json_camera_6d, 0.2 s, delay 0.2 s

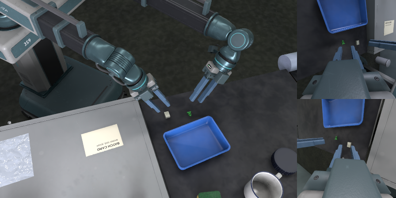R 45 23 887, 52 51 69, -83 51 24, 28. L 167 -3 907, -44 73 52, -84 -13 -53, 28. Camera 820, 1 -56 -83
{"right": {"position": [0.045, 0.023, 0.887], "rotation": [0.227, 0.693, -0.684, -0.825, 0.510, 0.243], "gripper": 0.028}, "left": {"position": [0.167, -0.003, 0.907], "rotation": [0.314, 0.674, -0.668, -0.839, -0.131, -0.527], "gripper": 0.028}}

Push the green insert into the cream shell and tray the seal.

{"right": {"position": [0.045, 0.035, 0.905], "rotation": [0.224, 0.691, -0.687, -0.817, 0.517, 0.254], "gripper": 0.028}, "left": {"position": [0.167, 0.009, 0.925], "rotation": [0.317, 0.670, -0.671, -0.832, -0.142, -0.536], "gripper": 0.028}}
